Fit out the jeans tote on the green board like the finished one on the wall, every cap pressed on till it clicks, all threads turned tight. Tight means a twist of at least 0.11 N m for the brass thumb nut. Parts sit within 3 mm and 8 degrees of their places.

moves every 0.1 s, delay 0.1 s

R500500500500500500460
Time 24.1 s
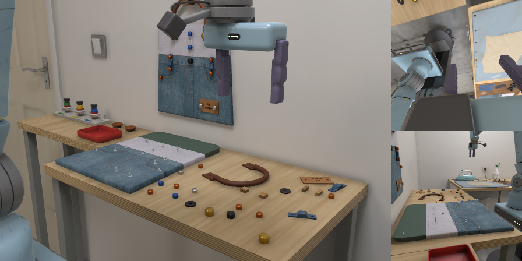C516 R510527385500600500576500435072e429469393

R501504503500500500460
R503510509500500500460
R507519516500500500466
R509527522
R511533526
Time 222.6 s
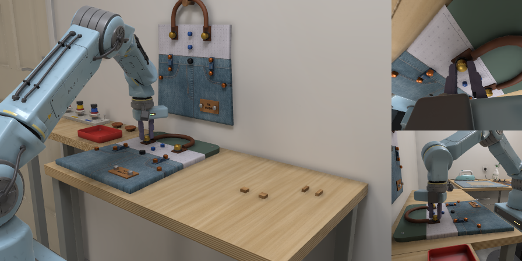C516 R459592547500600500595500531019e446508473

R500500504500556500500
R501500504500556500500
R502500504500555500500e490503507
R503500503499556500500
R504500503500555500500
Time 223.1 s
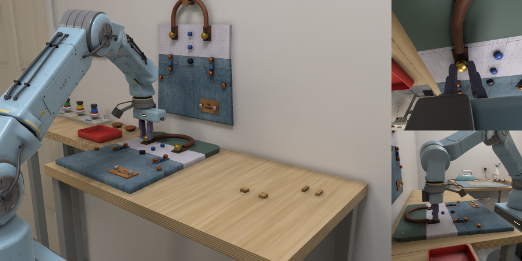C516 R460592549501600500573500432019e438508477

R504500502500555500500
R505500501500555500500
R505501500500555500500
R505501499500555500500
R505501498500556500500
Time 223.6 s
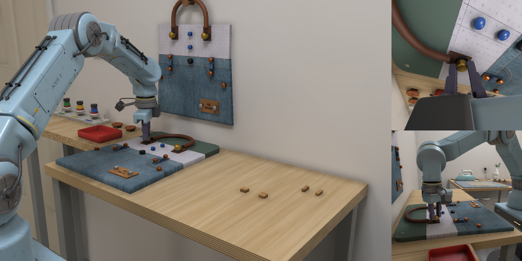C516 R462591550501600500476500403019e431510480

R504501497500555500500
R503501496500555500500
R503501496500555500500
R502501495500555500500
R501501495500556500500
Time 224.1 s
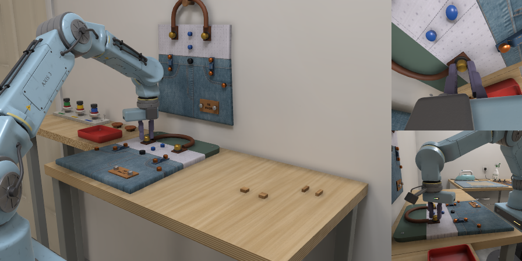C516 R463591549501600500404501473019e424511483

R500501495499556500500
R499501495499555500500
R499500496500547500500
R499500497500537500500
R499500498500521500500
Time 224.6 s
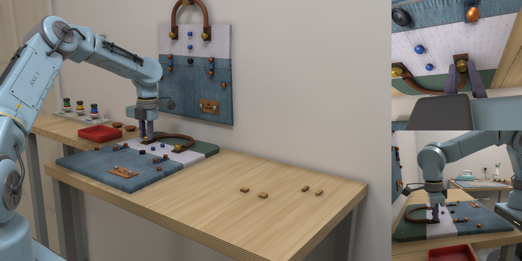C516 R463591546500600500423500564019e415514486

hold
hold
R501500500500500500510
R501500500500500500507
R500500500500499500500
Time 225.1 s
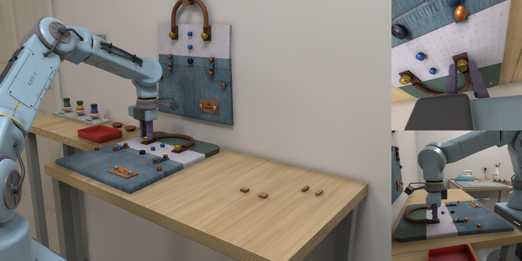C516 R463591546500600500432500573025e413515486

hold
R499500500500498500500
R501500500500487500500e507496497
R504500500500473500500
R504500502500460500500
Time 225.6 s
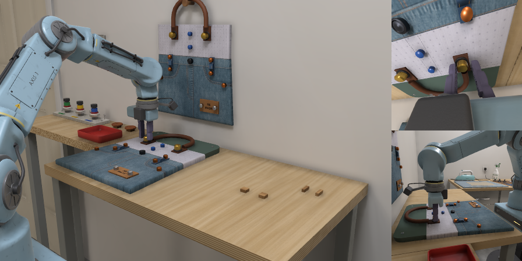C516 R463591546501600500422500562026e414514486

R502501505500450500500
R501500506500445500500
R501500506500444500500
R499500506500444500500
R498500505500444500500
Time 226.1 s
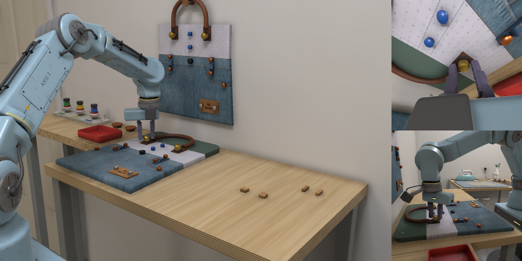C516 R464592549501600500404501470026e423512483

R496500504500445500500
R495500504500444500500
R495500503500446500500
R495500502500446500500
R494500501500444500500
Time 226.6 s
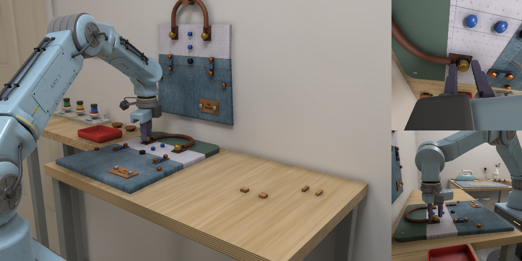C516 R462592551501600500479501402026e430511481

R494500499500445500500
R494500497500446500500
R495500497500445500500
R496500496500445500500
R497500495500445500500
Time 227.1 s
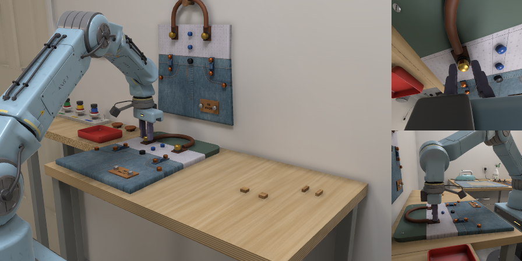C516 R459592550500600500575500434026e437509478

R498500495500445500500
R499500494500444500500
R500500494500445500500
R502499494500444500500
R503500495500445500500
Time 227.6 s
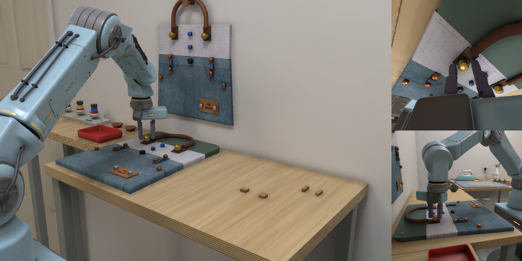C516 R459592547500600500595500532026e444508474

R503501496500448500500
R504500497501447500500
R505500497501447500500
R506500498500448500500
R505500499500450500500
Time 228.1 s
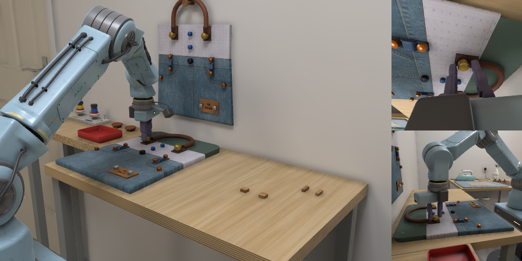C516 R461592545501600500523499597026e452509470

R505501501500449500500e516509497
R505500502500449500500
R505500503500453500500
R503500503500460500500
R500500503500470500474
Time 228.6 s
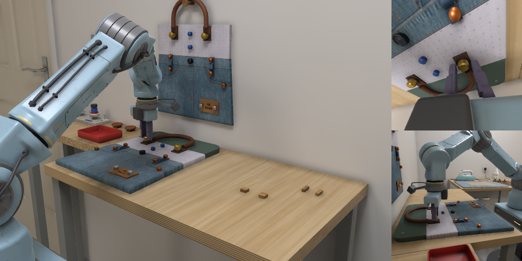C516 R463592546501600500436500576026e459513469

R499501502500485500500
R500500501
hold
R500500500500500500500
hold
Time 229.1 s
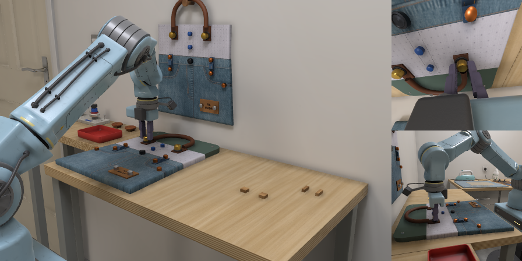C516 R463592546501600500421500562019e460514469

hold
hold
R500500499500505500500
R499500499500518500500
R498500498500532500500
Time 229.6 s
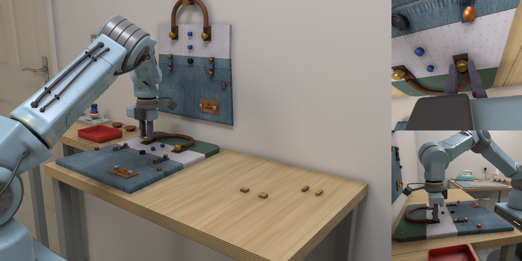C516 R463592546501600500426500567019e460514469

R497500498500543500500
R497500498500549500500
R496500499500549500500
R496500499500550500500
R496500500500552500500
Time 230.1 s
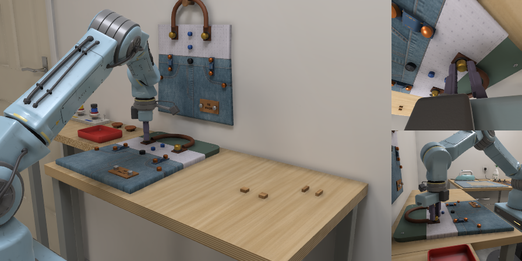C516 R461592546500600500501500600019e455511470

R496500501500553500500e490497504
R496500502500553500500
R497500503500553500500
R498500503499553500500
R498500504499555500500
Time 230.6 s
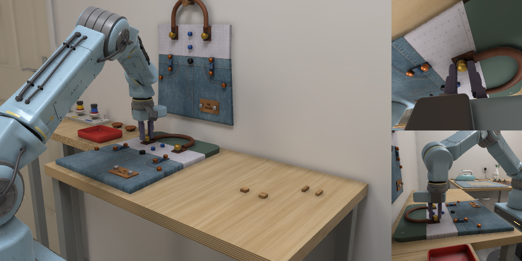C516 R459592547500600501585499553019e449509472

R499500504500556500500
R500500504500556500500
R501500504500555500500
R502500504500555500500
R503500503499555500500
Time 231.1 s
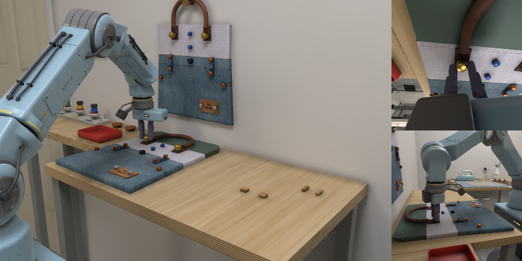C516 R459592549501600501588500452019e440508476

R504500503499555500500
R504500502500555500500
R505500501500555500500
R505500500500556500500
R505500499500555500500
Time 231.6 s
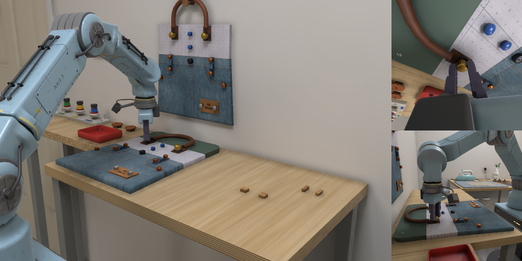C516 R461592550500600500502500400019e433510479

R505500498500556500500
R504500497500555500500
R504500497499555500500e490502504
R503500496499556500500
R502500495500555500500
